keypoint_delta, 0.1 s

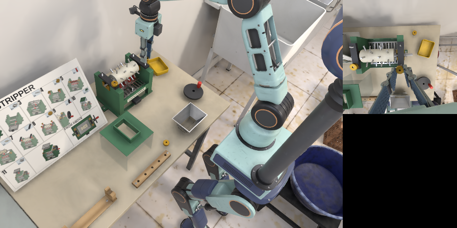R -3 772 867, 0 100 0, 45 0 89, 23. Base. Camera 1749, 11 80 60, 99 -13 0

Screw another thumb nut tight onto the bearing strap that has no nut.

R499504504511501520490501480 B500500500
